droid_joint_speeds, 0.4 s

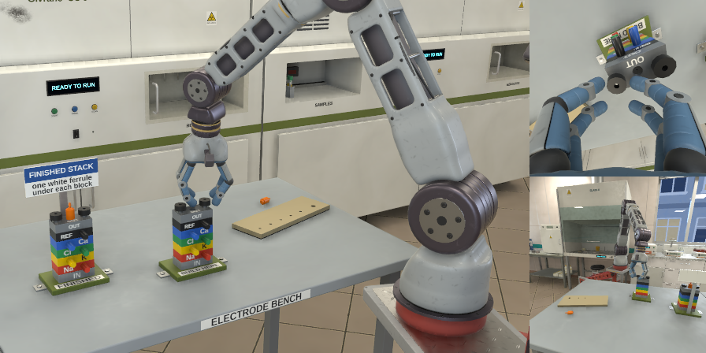R joints 45 24 108 -8 42 -37, 650 -404 156, 0 -14 -99, 100 -4 1, 31, tips 18 -23 146, 18 23 146, -18 23 146, -18 -23 146. Torso joints 398. Base. Camera 900 1036 699, -24 -91 -32, -97 25 3

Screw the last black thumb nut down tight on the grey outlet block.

[0.05, -0.01, 0.01, 0.31, -0.09, -1.81, 0.76, 0.000, 0.000, 0.000, 0.000, 0.000, 0.000, 0.000, 0.000, 0.000, 0.000, 0.000, 0.000, 0.000, 0.000, 0.000, 0.000]
